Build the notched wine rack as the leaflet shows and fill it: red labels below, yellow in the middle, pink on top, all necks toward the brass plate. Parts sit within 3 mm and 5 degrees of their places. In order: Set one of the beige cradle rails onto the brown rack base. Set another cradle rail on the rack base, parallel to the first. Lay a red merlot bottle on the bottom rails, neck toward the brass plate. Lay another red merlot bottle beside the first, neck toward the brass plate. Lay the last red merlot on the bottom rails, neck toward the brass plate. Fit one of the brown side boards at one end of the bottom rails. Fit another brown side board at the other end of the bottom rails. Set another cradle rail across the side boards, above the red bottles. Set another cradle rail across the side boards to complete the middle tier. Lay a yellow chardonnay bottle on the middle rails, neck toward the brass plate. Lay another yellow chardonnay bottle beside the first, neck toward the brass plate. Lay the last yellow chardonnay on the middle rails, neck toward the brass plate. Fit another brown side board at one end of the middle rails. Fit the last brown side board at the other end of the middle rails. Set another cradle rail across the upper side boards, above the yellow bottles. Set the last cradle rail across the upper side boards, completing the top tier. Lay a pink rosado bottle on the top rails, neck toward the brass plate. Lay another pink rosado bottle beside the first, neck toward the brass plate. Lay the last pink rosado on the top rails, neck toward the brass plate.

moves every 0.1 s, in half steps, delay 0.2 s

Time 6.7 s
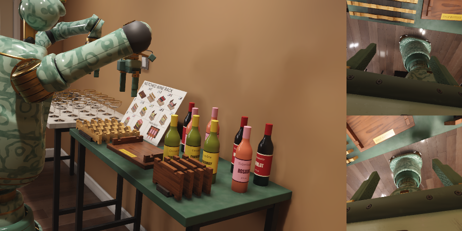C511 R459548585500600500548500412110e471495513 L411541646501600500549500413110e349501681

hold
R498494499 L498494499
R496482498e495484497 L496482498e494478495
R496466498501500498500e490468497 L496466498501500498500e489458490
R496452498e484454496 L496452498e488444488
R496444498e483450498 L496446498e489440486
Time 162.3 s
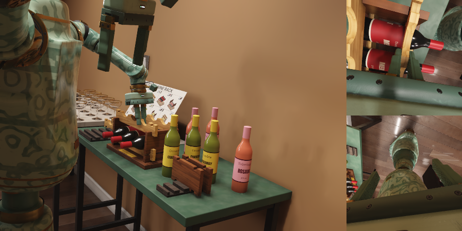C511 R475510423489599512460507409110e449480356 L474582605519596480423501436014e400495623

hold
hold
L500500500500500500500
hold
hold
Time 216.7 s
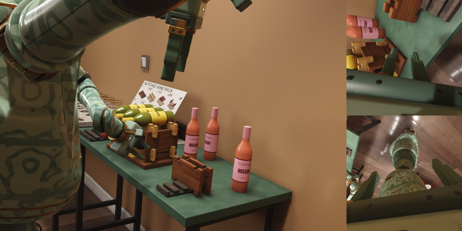C511 R500510407487599509484507401110e492480335 L487593546555566552457575450029e417539576

L556496490472510529500
L555494492474510530500
L553492493474510530500
L554492491474510530500
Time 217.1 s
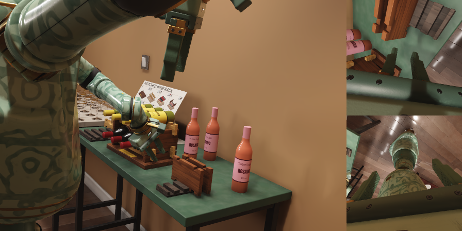C511 R500510407487599509484506401110e492480335 L499593543542584534439554442029e427533576

L554490491476508530500
L552490490476508530500
L552490490476510530500
L549488491479510530500
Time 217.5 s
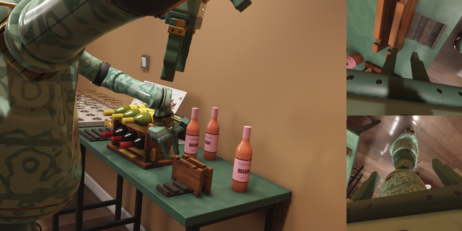C511 R500510407487599509484507401110e492480335 L510591541524596516426529439029e438530574

L542488492482508527500
L535490493485506522500
L525494495488504514500
L514496498493502510500
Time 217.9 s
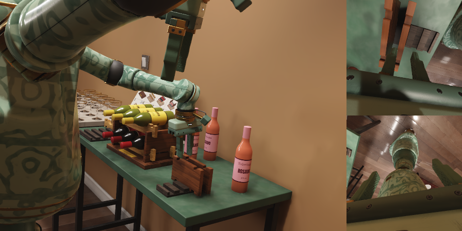C511 R500510407487599509484507401110e492480335 L519589540505600502419505442029e450527567

hold
L501498498
hold
hold
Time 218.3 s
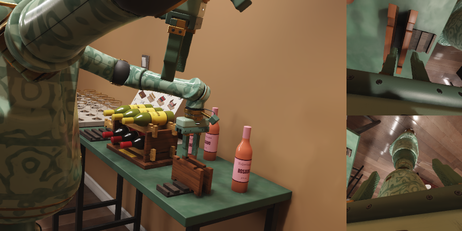C511 R500510407487599509484507401110e492480335 L521589539501600498418500442029e453527565

L500506500
L500516500500502500500
L498530499
L499542497
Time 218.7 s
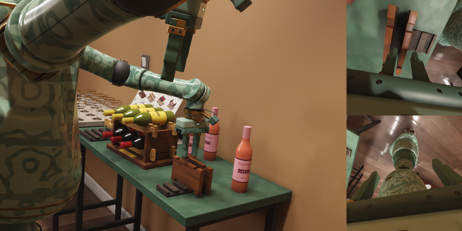C511 R500510407487599509484507401110e492480335 L522590539501600498418500443029e453528564

L499548497
L500546500
L499536502
L500522500
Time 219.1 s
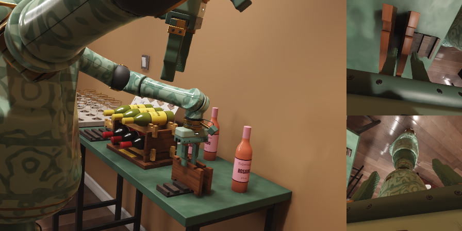C511 R500510407487599509484507401110e492480335 L522599539501600498418500443029e453532562

L498510499
hold
hold
L500498500500500500471
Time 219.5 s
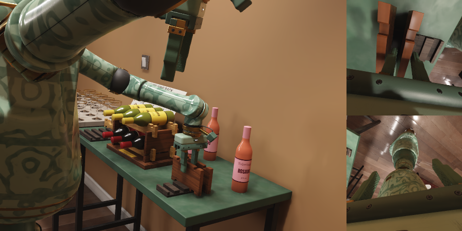C511 R500510407487599509484507401110e492480335 L522603539501600498418500443029e453534561

hold
hold
hold
hold
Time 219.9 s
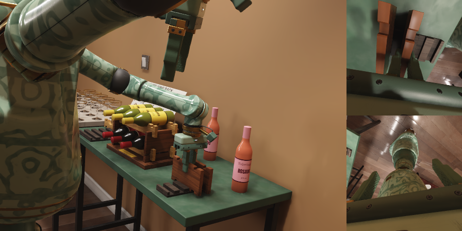C511 R500510407487599509484507401110e492480335 L522603539501600498418500443014e453534561

hold
L498488499
L498476499
L500454500
L500438500
L502428501
L500430500
